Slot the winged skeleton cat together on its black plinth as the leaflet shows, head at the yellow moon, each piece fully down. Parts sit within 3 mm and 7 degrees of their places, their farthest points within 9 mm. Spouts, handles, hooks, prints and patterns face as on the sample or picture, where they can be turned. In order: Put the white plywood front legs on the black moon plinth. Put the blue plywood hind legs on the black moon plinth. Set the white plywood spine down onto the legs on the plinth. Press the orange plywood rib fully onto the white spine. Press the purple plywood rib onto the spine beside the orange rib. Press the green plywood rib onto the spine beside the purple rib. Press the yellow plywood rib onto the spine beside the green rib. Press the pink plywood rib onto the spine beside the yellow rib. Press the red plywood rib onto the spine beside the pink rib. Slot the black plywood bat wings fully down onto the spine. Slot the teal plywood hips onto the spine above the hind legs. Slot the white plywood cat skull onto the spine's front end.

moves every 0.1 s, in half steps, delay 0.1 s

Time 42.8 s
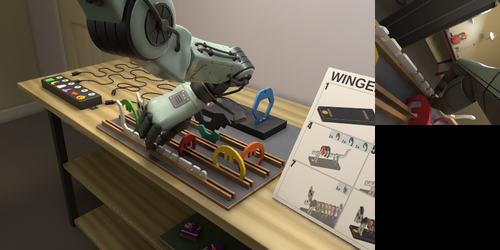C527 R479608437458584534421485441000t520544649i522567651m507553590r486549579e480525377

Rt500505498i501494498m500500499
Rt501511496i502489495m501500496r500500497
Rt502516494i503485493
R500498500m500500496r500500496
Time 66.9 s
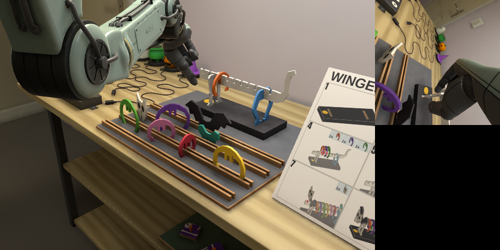C527 R500581480547587516484490598013t519534649i521578650m508553590r486549580e459535359

R451520462513524492500
R460518469511518495500
R473514479507512495500
R487508490504508498500
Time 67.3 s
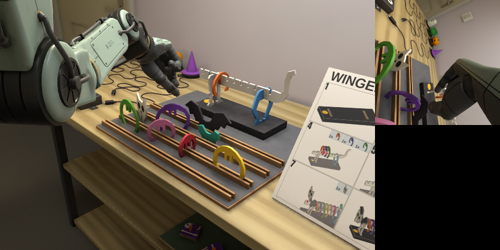C527 R490585472554582516500480598013t519534649i521578650m508553590r486549580e453537347

R496504497
hold
hold
R500500500
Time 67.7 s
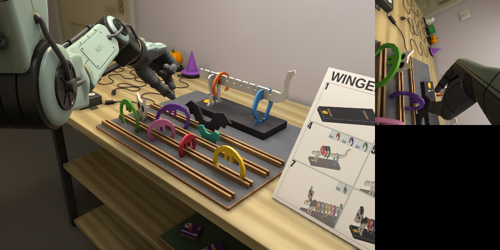C527 R488586470556581516503479598013t519534649i521578650m508553590r486549580e453537346

R500506500t500504500i500498500
R500520500t500506500i500497500
R500532500
R500536500t500505500i500497500
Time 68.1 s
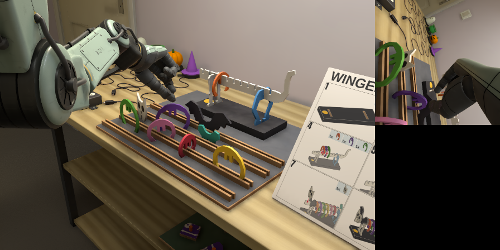C527 R488589470556581516503479598008t519538649i521576650m508553590r486549580e453537346

R500532500t500504500i500497500
R500526498t500504500i500497500
R500516498t500504500i500496500
Rt500504500i500496500
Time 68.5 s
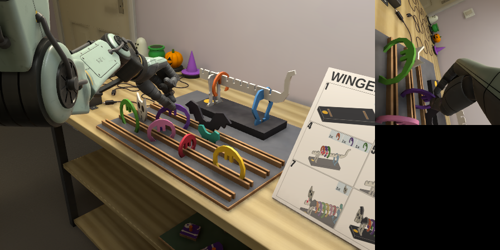C527 R488595470556581516503479598001t520543649i521573650m508553590r486549580e453537347

R500502500t500504500
Rt500504500i501496500
R500500500t500504500i501496500
Rt500501500i500499500
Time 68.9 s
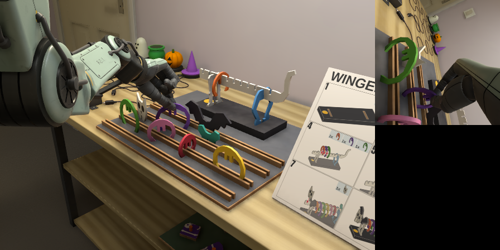C527 R488596470556581516503479598000t520547649i522570650m508553590r486549580e453537347

Rt501512495i502489495m500500498r500500498
R500496500t503524489i504477489m500499496r500500496
R500488500t504532484i506469485
R502470500i506471486m500500496r500500496
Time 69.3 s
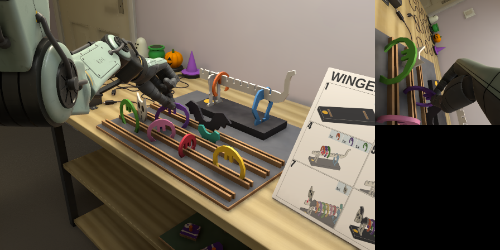C527 R488595470556581516503479598000t520549648i522567649m508552587r486549577e453537347

R504448502500498500500t504530486m500500496r500500497
R509428505500496500500m500500496r500500497
R515414508500492498500m500500496r500501497
R528416515502486498500
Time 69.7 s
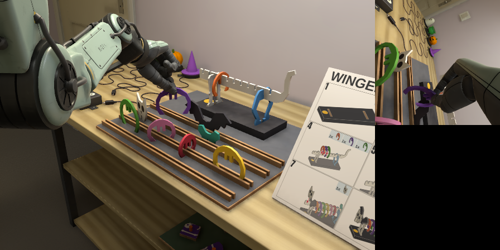C527 R489582471556581517501479598000t519549648i522567649m508552583r486549573e453537346

R543428523502480498500m500500496r500501497
R554446530502476498500
R558464531500474498500m500500497r500501497
R560476531500474498500m500501497r500501497
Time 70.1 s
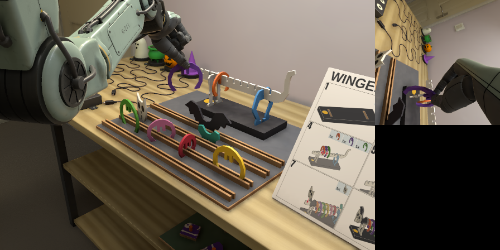C527 R499568477553580527485478596000t519549648i522567649m508552579r486550570e455537349

R562478533502472498500
R565476535504470498500
R567478536502468498500
R571484538502466498500
